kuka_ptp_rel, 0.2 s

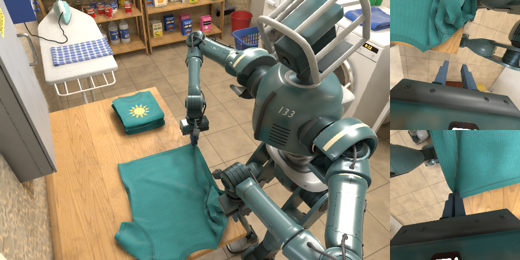R joints 83 82 -116 142 -118 71 -18, 246 -285 29, 1 0 -100, 99 -12 1, 3. L joints 84 47 -90 131 -85 90 -7, 288 145 122, -19 -1 -98, -98 0 19, 30. Torso joints 382. Base. Camera 622 536 928, -31 -67 -68, -91 42 0

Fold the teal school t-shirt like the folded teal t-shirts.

R: PTP_REL {A1 0.00, A2 0.03, A3 0.00, A4 -0.05, A5 0.03, A6 -0.04, A7 -0.08}
R: GRIP(5.5)
L: PTP_REL {A1 -0.50, A2 -1.56, A3 -0.33, A4 -0.37, A5 -0.70, A6 -0.38, A7 1.17}
